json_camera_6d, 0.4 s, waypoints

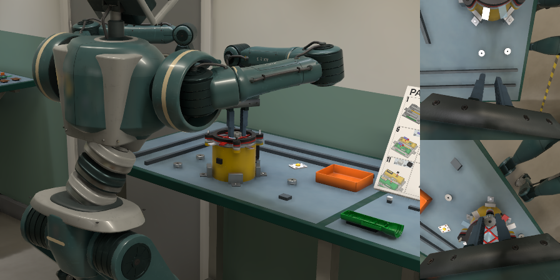R 73 -21 1899, -1 96 28, -93 9 -35, 24. L -74 -109 2101, -1 96 28, -84 15 -53, 22. Base. Camera 659, 1 -96 -28
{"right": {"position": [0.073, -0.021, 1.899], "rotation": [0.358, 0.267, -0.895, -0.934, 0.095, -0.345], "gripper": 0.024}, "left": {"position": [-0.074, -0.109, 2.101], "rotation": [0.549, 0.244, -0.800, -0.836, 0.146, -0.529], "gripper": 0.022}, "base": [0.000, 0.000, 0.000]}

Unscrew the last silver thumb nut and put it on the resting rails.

{"right": {"position": [0.079, -0.037, 1.891], "rotation": [0.106, 0.282, -0.954, -0.994, 0.024, -0.103], "gripper": 0.015}, "left": {"position": [-0.047, -0.099, 2.080], "rotation": [0.549, 0.244, -0.800, -0.836, 0.146, -0.529], "gripper": 0.022}, "base": [0.000, 0.000, 0.000]}
